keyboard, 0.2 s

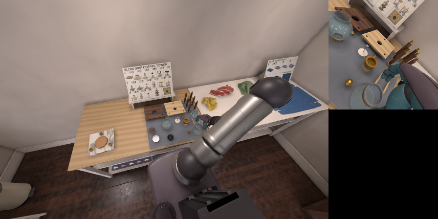R 295 787 438, 0 100 0, -43 0 90, 68, tips 15 6 125, 24 88 125, 7 89 125, -10 40 66, -22 39 60. Base. Camera 920, 0 80 60, 100 0 0

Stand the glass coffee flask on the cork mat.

> f7 s1 e1
